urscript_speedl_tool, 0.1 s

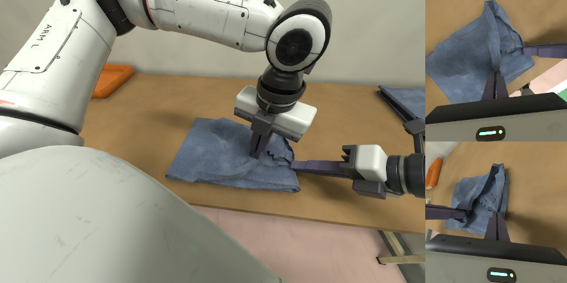R 235 338 212, -47 71 53, 78 61 -13, 2. L 116 299 232, 5 99 10, 80 2 -60, 4. Base. Head 35 48. Camera 1184, 0 74 67, 100 0 0

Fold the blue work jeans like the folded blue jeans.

speedl(in_tool([0.000, 0.000, 0.000, 0.00, 0.00, 0.00]), a=5) # right
rq_move(255) # right
speedl(in_tool([-0.003, 0.006, -0.040, 0.00, 0.11, -0.01]), a=5) # left
rq_move(255) # left
set_base([0.000, 0.000, 0.00])
set_head([0.00, 0.00])
